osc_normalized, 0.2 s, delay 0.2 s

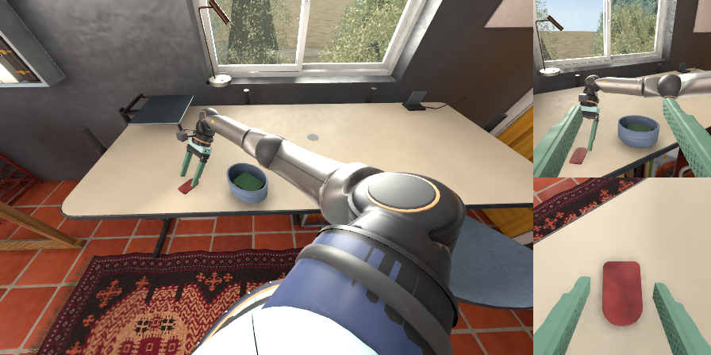R 593 -173 395, -3 64 -76, 100 3 -1, 62. L 380 104 715, 25 -97 -7, -96 -25 12, 80. Camera 93 -57 885, 45 -48 -75, -73 -68 0

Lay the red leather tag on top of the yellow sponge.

[0.001, 0.011, -0.027, -0.018, 0.004, 0.000, -0.56, 0.000, 0.000, 0.000, 0.000, 0.000, 0.000, -1.00]
